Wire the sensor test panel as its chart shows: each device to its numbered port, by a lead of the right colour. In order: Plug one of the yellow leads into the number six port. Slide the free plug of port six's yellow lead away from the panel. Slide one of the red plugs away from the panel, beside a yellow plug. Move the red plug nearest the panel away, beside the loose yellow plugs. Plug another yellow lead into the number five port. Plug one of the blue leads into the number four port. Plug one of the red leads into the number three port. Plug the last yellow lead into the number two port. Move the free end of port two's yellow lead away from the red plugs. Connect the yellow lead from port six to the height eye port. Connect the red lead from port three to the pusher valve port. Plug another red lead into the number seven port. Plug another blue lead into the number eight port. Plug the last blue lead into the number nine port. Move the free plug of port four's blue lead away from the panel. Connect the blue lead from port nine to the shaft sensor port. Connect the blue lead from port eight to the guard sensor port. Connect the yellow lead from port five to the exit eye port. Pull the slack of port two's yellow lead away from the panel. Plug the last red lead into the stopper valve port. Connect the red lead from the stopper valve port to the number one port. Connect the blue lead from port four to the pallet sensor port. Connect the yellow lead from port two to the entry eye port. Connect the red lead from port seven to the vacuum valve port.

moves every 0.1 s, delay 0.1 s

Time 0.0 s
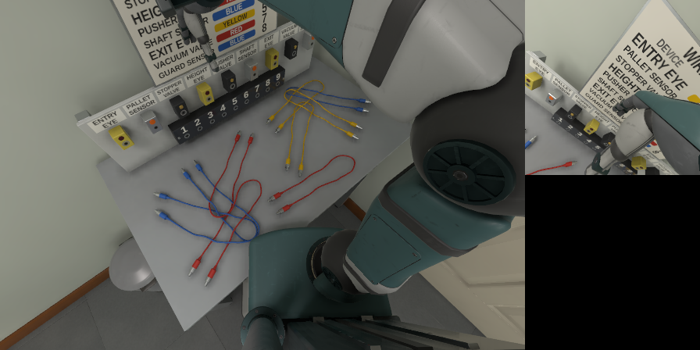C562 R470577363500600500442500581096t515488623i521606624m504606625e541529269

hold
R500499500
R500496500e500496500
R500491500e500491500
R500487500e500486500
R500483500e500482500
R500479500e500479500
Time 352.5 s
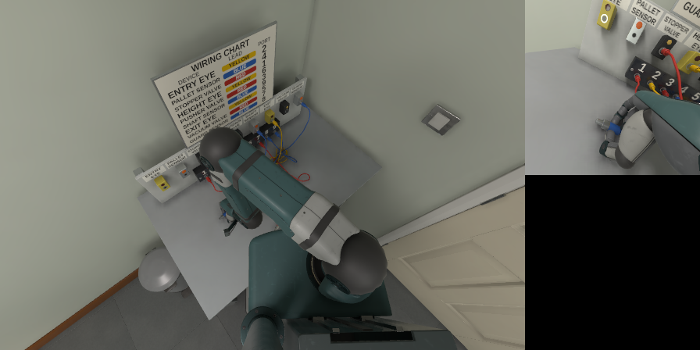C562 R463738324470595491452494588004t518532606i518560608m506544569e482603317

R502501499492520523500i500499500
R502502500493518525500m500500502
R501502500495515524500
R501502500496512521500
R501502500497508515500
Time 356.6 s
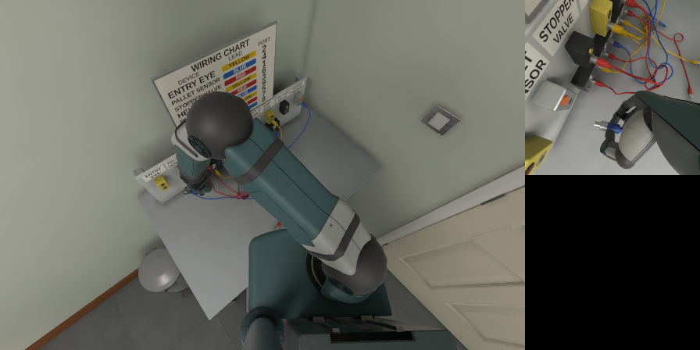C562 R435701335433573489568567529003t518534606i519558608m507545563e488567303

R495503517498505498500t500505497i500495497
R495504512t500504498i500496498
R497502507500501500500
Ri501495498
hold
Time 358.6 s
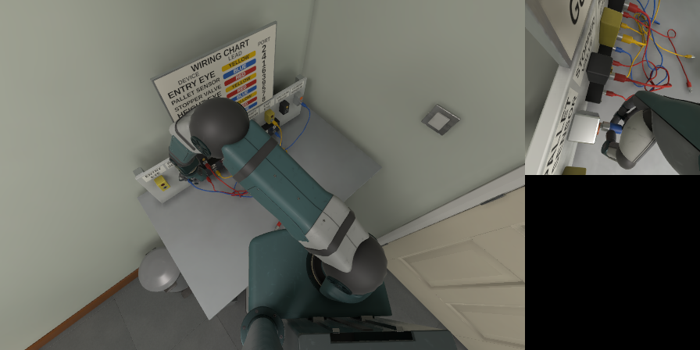C562 R429702348434575495574566517003t516534606i518559608m507545563e486575308

Rt502507497
Rt503508496i502491495
Rt503509496i502490495
hold
Ri502490495
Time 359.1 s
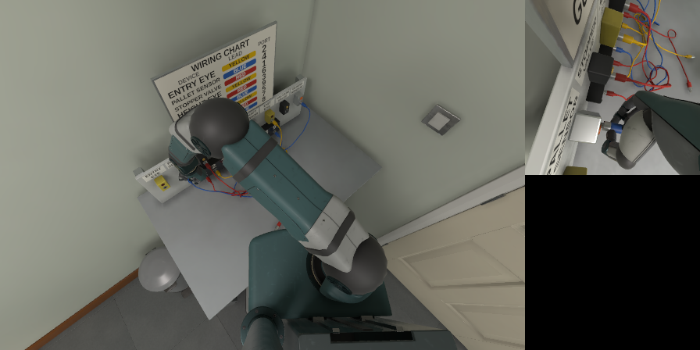C562 R428702348434575495574565517002t516535605i519558608m507545563e486575308

R499499502t503515492i503485490m500500501
R498498504t504518490i504482488
R498498505t504519489i503481488
Rm500500499
Ri504482489
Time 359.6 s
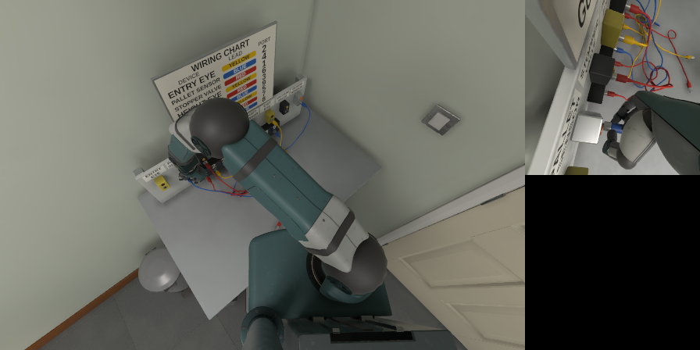C562 R428701349434575495574565517001t515535605i519557607m507545563e486575309

Rt506519489
hold
hold
R499499501t504513493i503487493
Rt501503499i501496499
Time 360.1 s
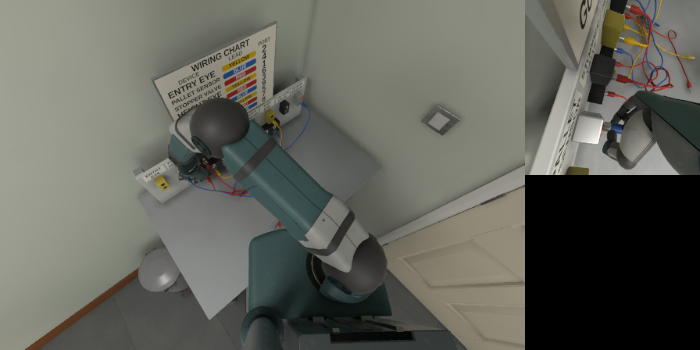C562 R428701349434575495574565517001t515535606i518558608m507545562e486575309

R500500500501500501500t500498500i500501500
R500501500502499502500t500496500i500503499
R501501499505497505500t500494500i499506499m500500501
R503501498507495508500t501492501i499507499m500499506
R504502498510494510500t502496501i499506500
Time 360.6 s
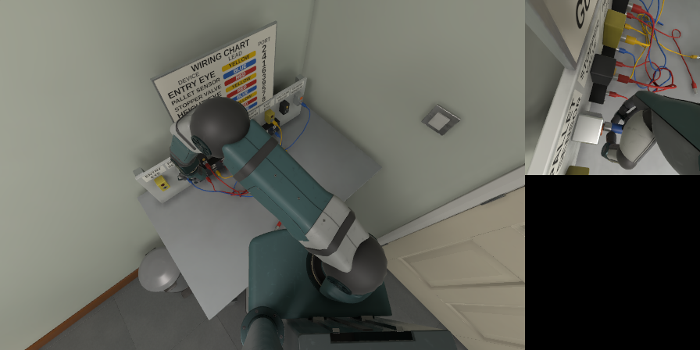C562 R428702349431573497571568520008t515531606i518562608m507545563e486574308

R504503498511494511500m500500506
R503503498511494511500t502501500i500501500m500500506
R503502498512494511500i500499500m500500505
R503501498511495509500
R503501499508496507500m499500503
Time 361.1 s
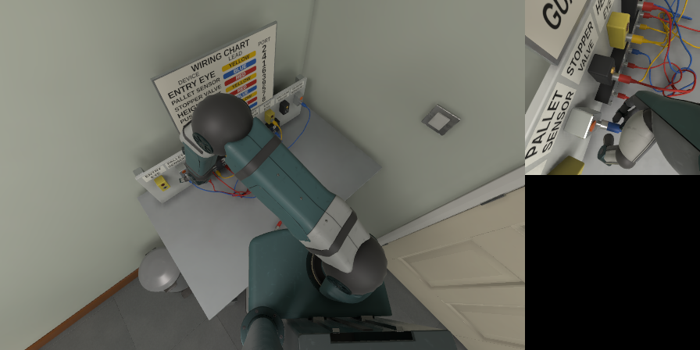C562 R429702348419558501553574542014t517527607i517568608m507544572e487572308

R501501499505498504500
hold
R500500500m500500501
hold
Rt500504500i500495500
Rt500505500m500500499
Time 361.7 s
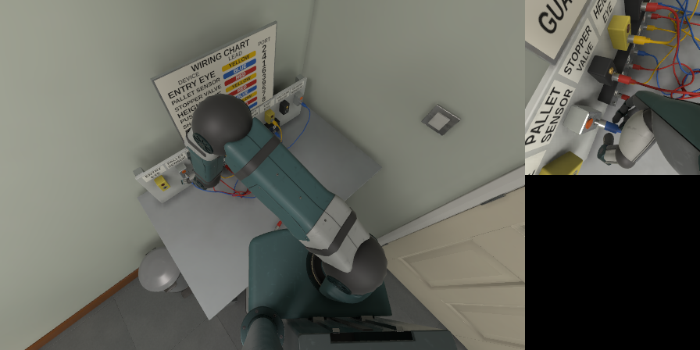C562 R430702348415553502547573550013t517527606i517567608m506543575e487573309

R500501500i500495500
Ri500495500
Ri500495500
Rt500501500i500499500
Rt500503500
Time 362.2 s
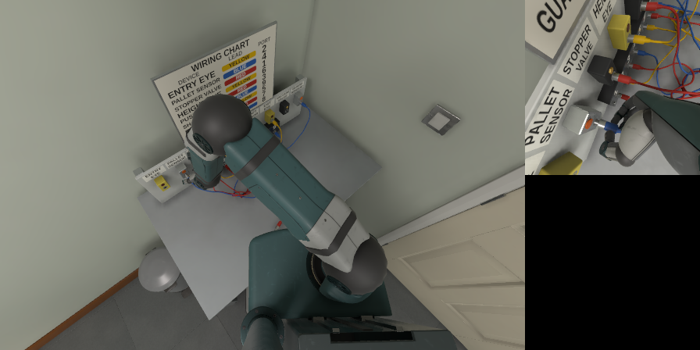C562 R430703348415553502547573550005t517532607i518561608m506543574e487573309

Rt500500499i500499499
Rt501506497i502491496m500500499
R500499501t502513492i503484491m500500497
R500497501t502518490i504481488m500500497
R498496502m500500497
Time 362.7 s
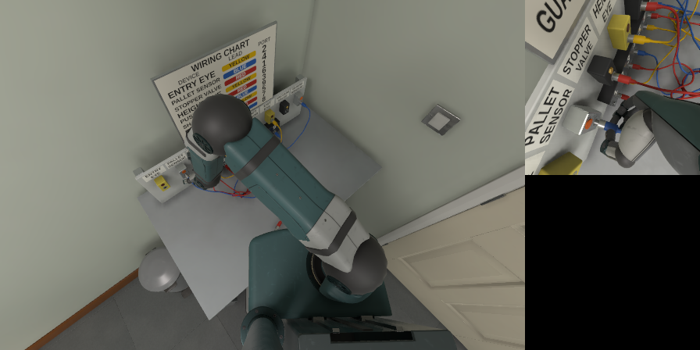C562 R430703348415553502547573549002t518534606i521558608m506543571e487573309

R496495504t502518489i502481488m500500497
R495496506m500500497
R493496508m500500497
R491497510m500500497
R490497510
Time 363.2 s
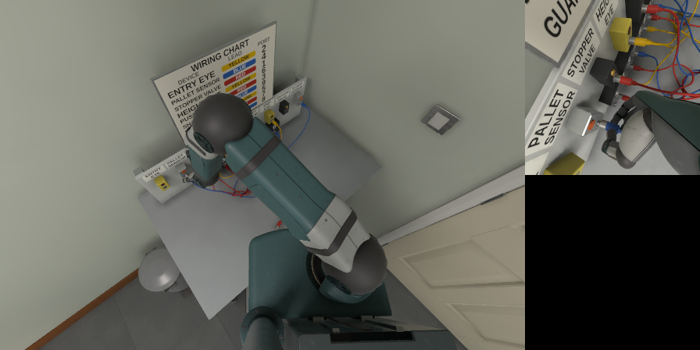C562 R429702349415553502547573549001t516536605i518559608m506543567e487573309

Rm500501497
R492498507
hold
hold
R492498506
R493497504
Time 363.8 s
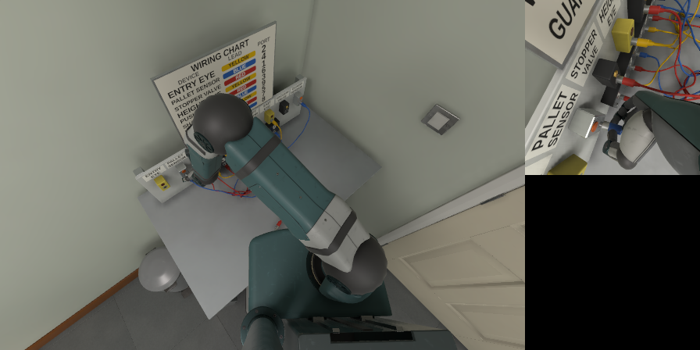C562 R428702350415553502547573549001t515535605i518559608m506544563e487573310

R493497502
R493496501
hold
R492496504
R490496506
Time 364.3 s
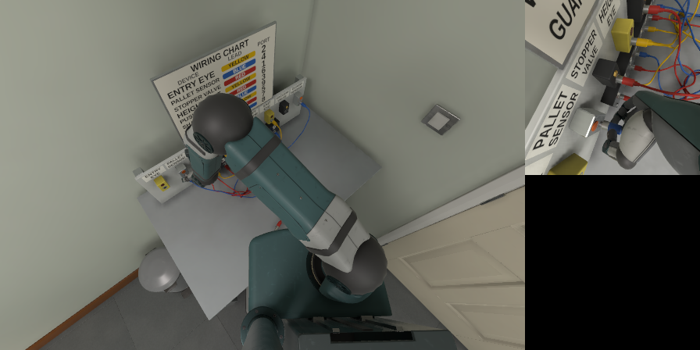C562 R428701349415553502547573549001t516536605i518559608m506544563e487573309

R489496508
R488496509
hold
hold
hold
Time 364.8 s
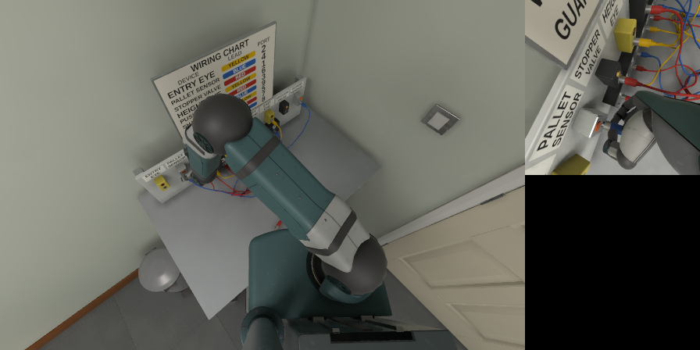C562 R427701350415553502548573549001t515536604i518560608m506544563e487573309

R492497505t502509496i502489494
R495498503t500501500i500499500
R498500501t500498501i500502500
R501503498500500500500t501495501i500503500
R504505495t501493501i500506499m500500502
R505505494500499500500t502491502i499506499m500500506
R504503496t502493501i499503499m500498507
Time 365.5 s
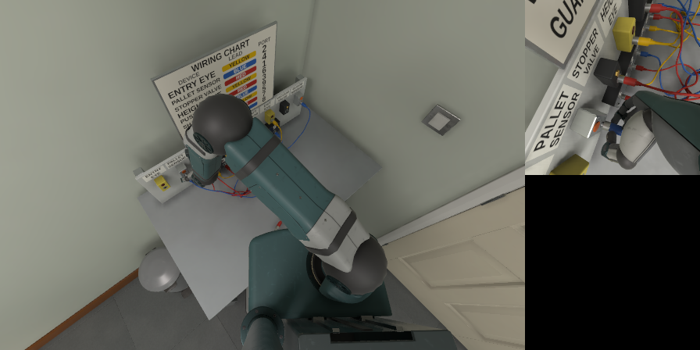C562 R428702350415553503547573549006t515532605i518563608m506544563e487574309

Rt502498501m500499507
Rt501501500i500499500m500500506
Rt500502500
Rm500501504
Rt500501500
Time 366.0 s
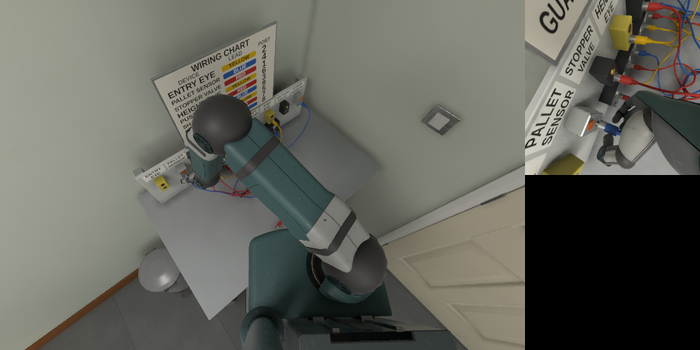C562 R429703348415553502547573550014t517526606i517567607m506543573e487574309

R499500500500500500500t501504500i501495500m500500501
Rt501504500
Rt500504500i500495500
R500500501t500498500i500495500
Ri501495500
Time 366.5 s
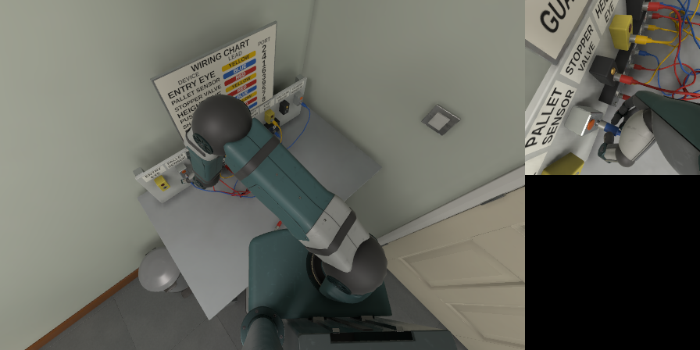C562 R429703348415553502547573550008t518530607i518562608m506544575e487574309

Ri501495500
Ri501495500
Ri500495500
Rt500505499i500496498m500500499
Rt501512495i502491493m500500497
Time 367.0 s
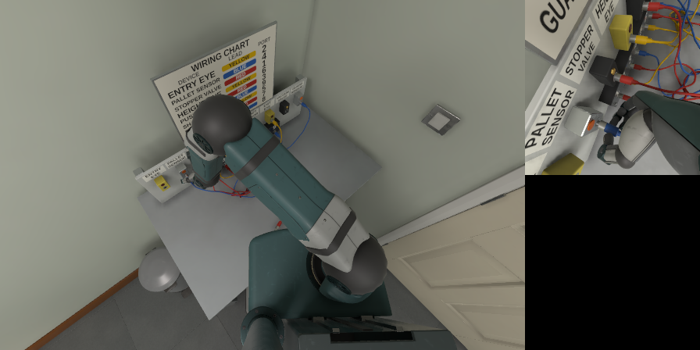C562 R429703348415553502547573549007t518528606i519555608m506543575e487574309

Rt502519491i504485489m500500497
Rt502518491i504484488m500500497
Rt502519490i504480487m500500497
Rm500500497
Rm500500497
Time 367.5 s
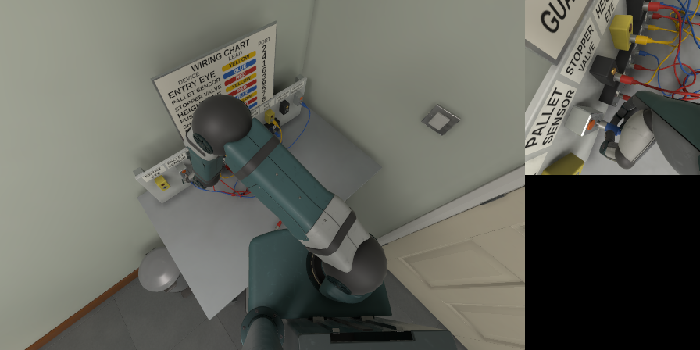C562 R429703348415553502547573550002t518533606i519556608m506544570e487574309

Rt502518489m500500497
R499500500
Rm500500497
hold
Rm500500497
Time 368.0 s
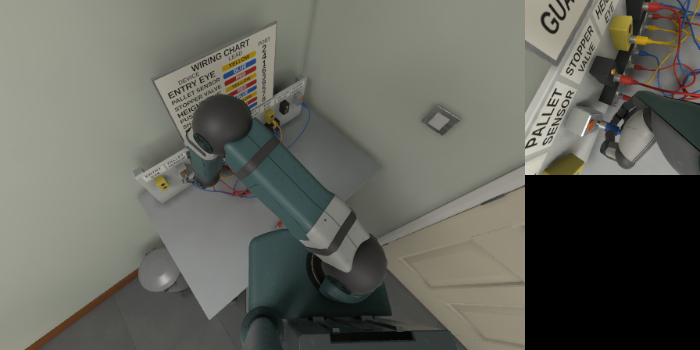C562 R429703349415553502547573550002t517533606i519556608m506544566e487574309

R499498500
R498496501
R496496503
R494496505
R492496507
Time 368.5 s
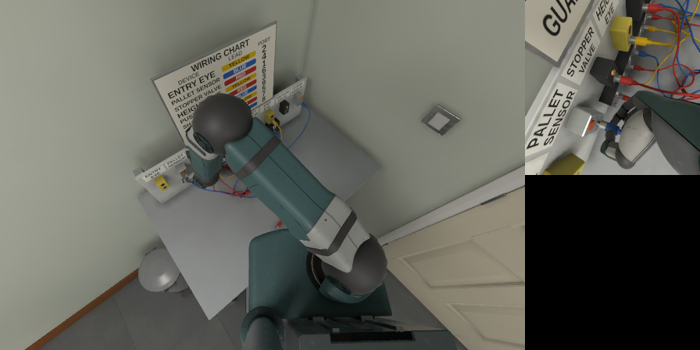C562 R429702349415553502547573549001t517534606i518556609m506544563e487573309

R491496508
R490496508
hold
hold
hold
R492496505
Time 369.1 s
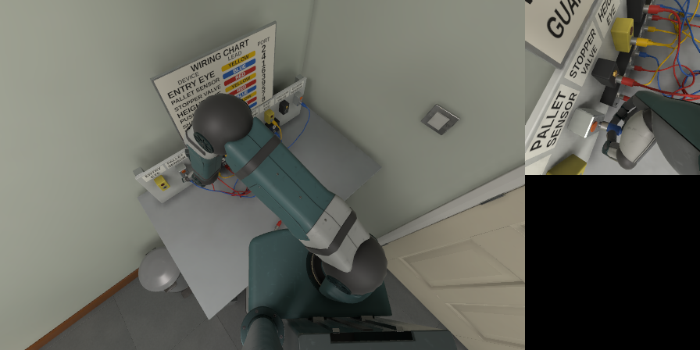C562 R428702350416553502548573549001t515535605i518557609m506544563e487573309

R492496503501499501500
R492496501
hold
R491497504
R490497507
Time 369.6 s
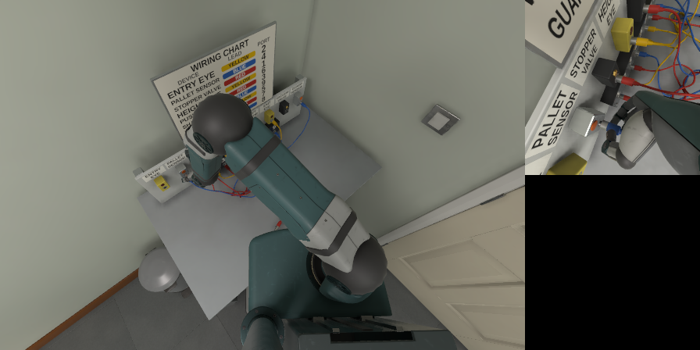C562 R428701349415553502547573549001t516535605i518557609m506544563e487573309

R489497508
R489497508
hold
hold
hold
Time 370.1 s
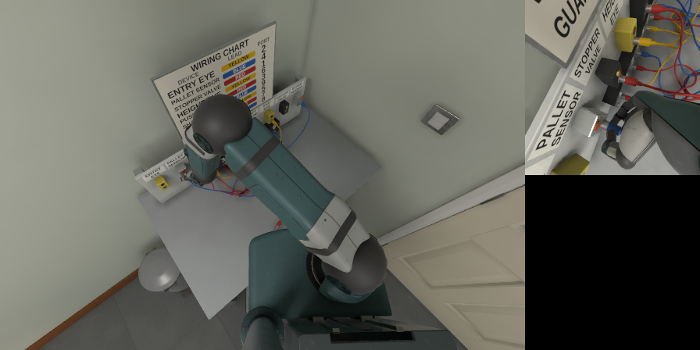C562 R427701350415553502548573549001t516535605i518558609m506544563e486574309

R493497502t502509496i503488493
R496497499t501500500i500499500
R496497499t500497501i499501500
R497497500t499495501i496502499
Rt499493499i498508498m500500503
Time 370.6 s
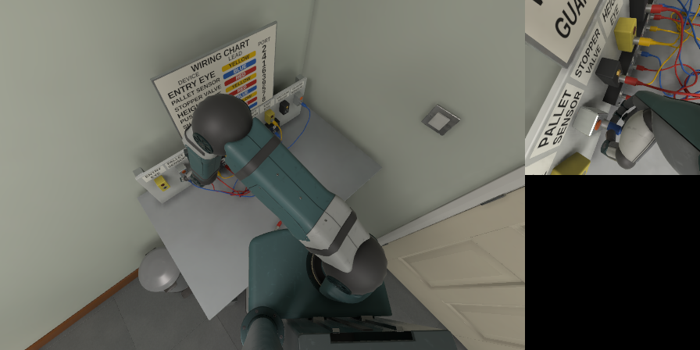C562 R427701349415553502547573549004t517533605i519561610m506544563e487573308

Rt500494501i498507497m500500506
Rt501497501i499506497m500499507
R502499500t501500501i500500499m500500506
R506495501i500498500m500500503
R510491502500501499500m500500505
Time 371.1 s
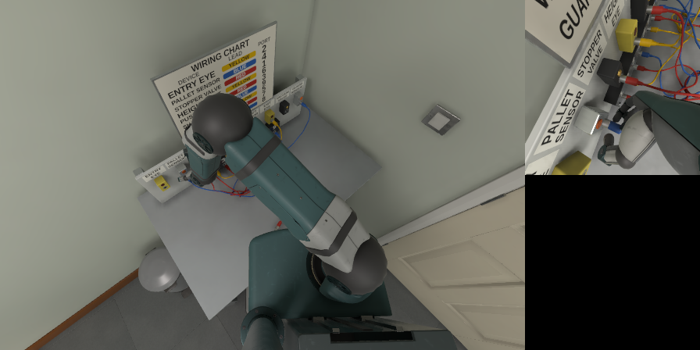C562 R427700349415553502547573550014t517527606i517569607m506543570e487573308

R516485500500500499500m500500503
R521483497501497496500
R527484496502491492500
R531489496503484487500
R535495497503477482500
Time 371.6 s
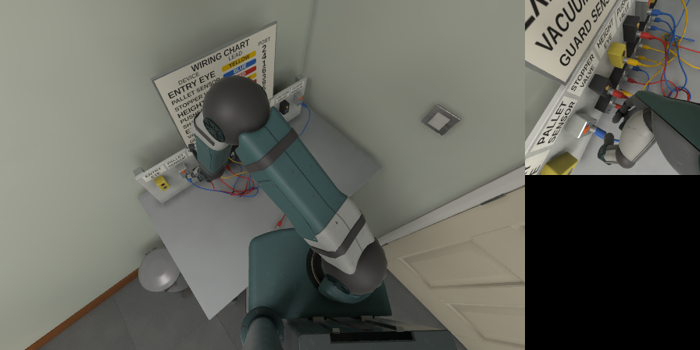C562 R438693348420560497548568555012t517528606i517567607m506543574e494564307

R538500497502471480500
R539502498500467479500
R539503499497465480500
R539502499495464482500
R540501499494464484500
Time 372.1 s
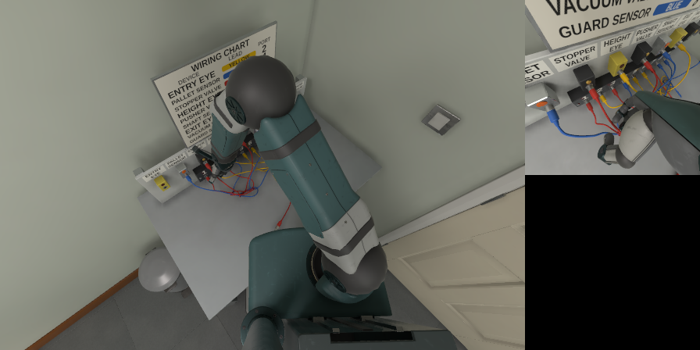C562 R460694346459582461530553579012t517528606i517567607m506543574e503558310

R540500499492463486500
R539500499489462488500
R539500499487462490500
R539499499486462493500
R539500498485463496500
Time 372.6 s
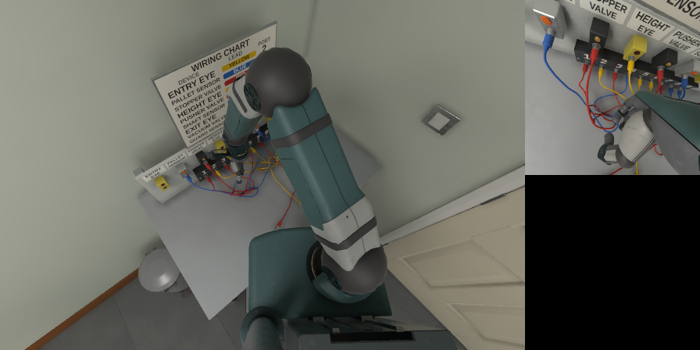C562 R484694344514576437487565575012t517528606i517567607m506543574e509560316

R539501497483463498500
R538502498482463501500
R537504498481464503500
R537505496480465506500
R537506496479466509500
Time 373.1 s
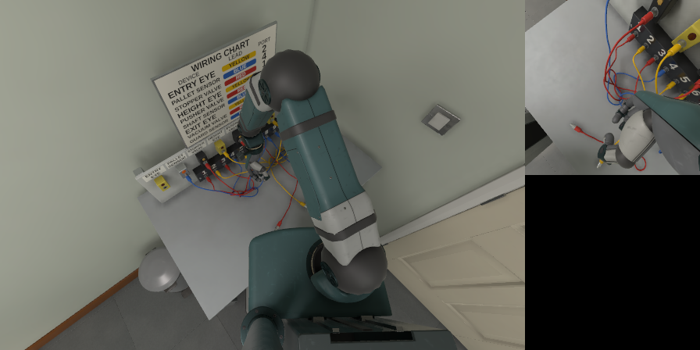C562 R507694343557556440449581528012t517528606i517567607m506543574e514566325

R537508496479467511500
R537512496478469514500
R538518496478471517500
R538525496478473519500
R538531496478475522500
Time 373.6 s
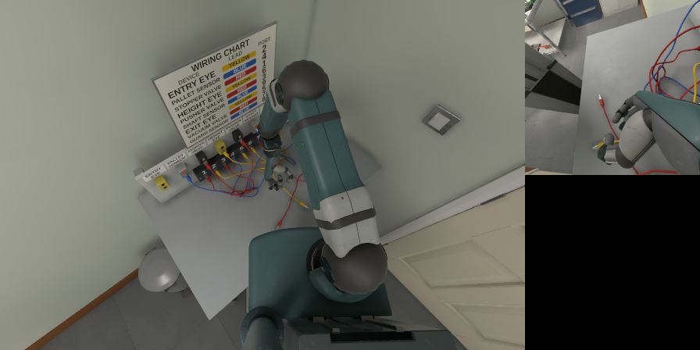C562 R529701342573554458432563462012t517528606i517567607m506543574e522578335

R537535496478477525500
R536537496480481527500
R533537496483485527500
R526535497487489523500
R518532498491493517500
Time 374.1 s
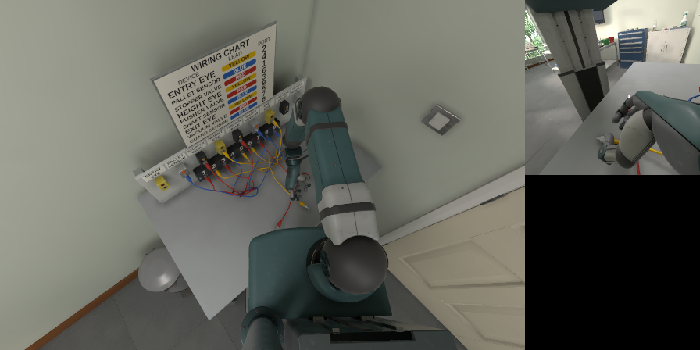C562 R548721340557571459435509424012t517528606i517567607m506543574e537601346

R509527499495496510500
R503520499498498505500
R500510499
hold
R499500500
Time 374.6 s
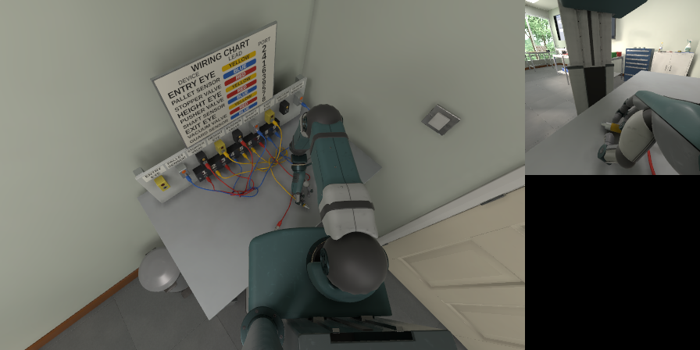C562 R552731339550575456439494421012t517528606i517567607m506543574e543616347

hold
hold
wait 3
R495503495500498500500
R491506490500496500500
R491509489500496500500
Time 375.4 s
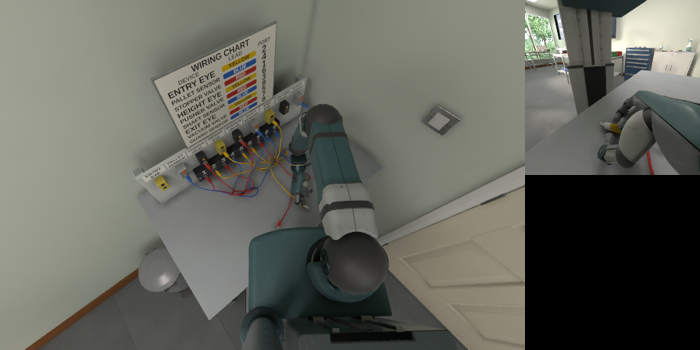C562 R551732338550575457440495420012t517528606i517567607m506543574e541616347

R494511492
R497512495500499500500
R499511499
R500507500
hold
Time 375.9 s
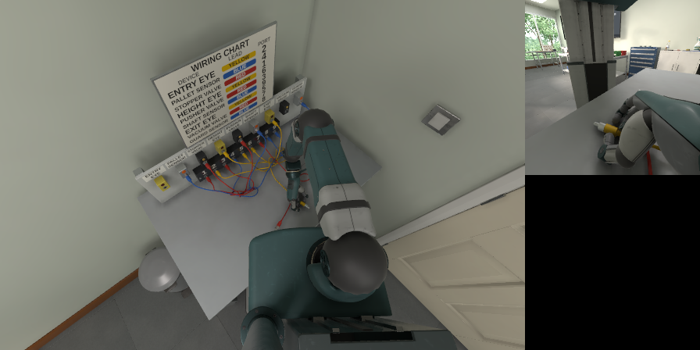C562 R548737335552575459443495418012t517528606i517567607m506543574e538620347

R501502499500500501500
hold
Rt498499502
Rt498503501i500495500
hold
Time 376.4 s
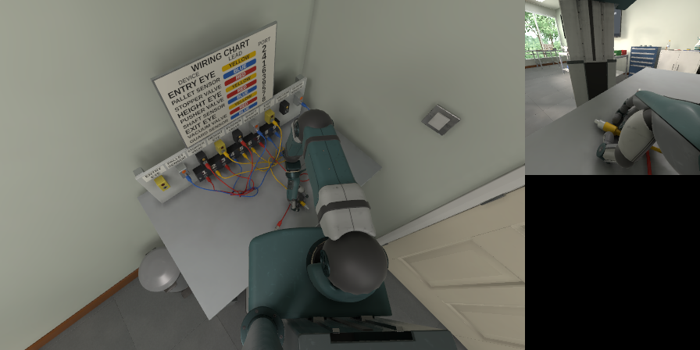C562 R548738335552575460444495418012t519528605i517567607m506543574e538620347

R501501499t499504501i501495500
R501500498i501495500
Ri500495500
Rt499498500i499500500
Rt499501498i501497498m500500499
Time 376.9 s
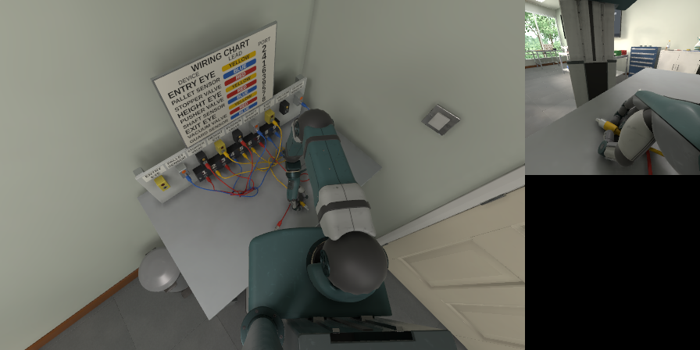C562 R548737335552575460444495418005t519532607i518560608m506543574e538620347

Rt499506497i501494496m500500497
Rt500509496i502491495m500500497
R500500500500500500500t500505499i501496498m500500497
R500499500t500506499i501494498m500500497
R500495500m500500497
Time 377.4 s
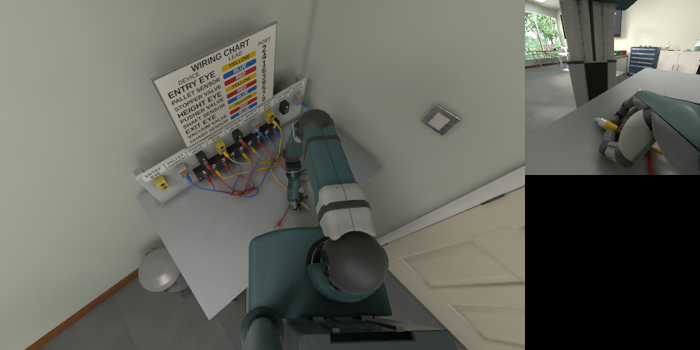C562 R548738335552575460444495418003t519533605i519559607m507544570e538620347

R500490500t500506498i501493497m500500497
R500486500t501503499i501495498m500500497
R500486500m500500497
R500491500m500500497
Rm500500497
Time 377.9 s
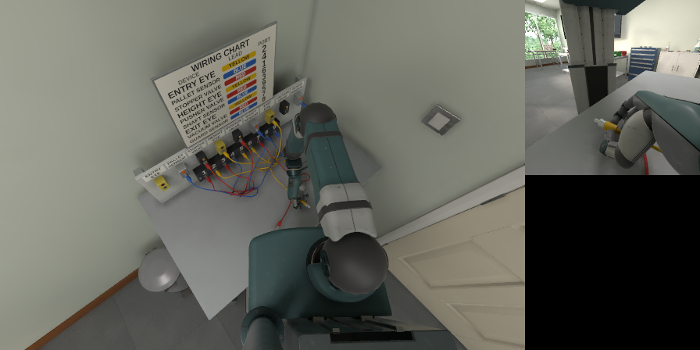C562 R548732335552576460444495418003t518533606i519559608m507544566e538615347

hold
Rm500501498
R499500499501501499500
R492498494505502493500
R483496487510504486500
R475494481515506481500
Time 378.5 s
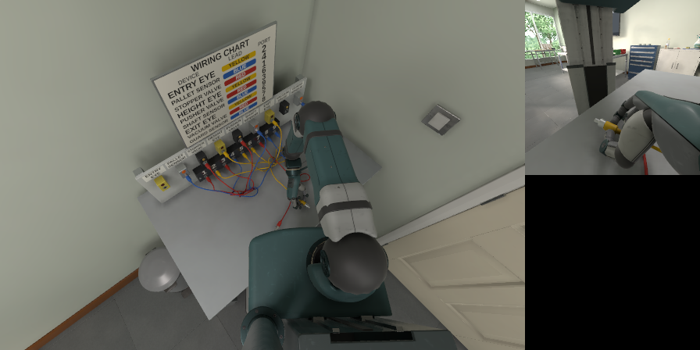C562 R547731334555574461442500418004t518533606i519559608m507545562e536612347

R470493478518509479500t501504498i501494496
R468492476521511480500t501505498i501493496
R467492475523513482500t501507497i501492495
R467493475525514485500i502491495
R465495476526516488500t501508496i502490495
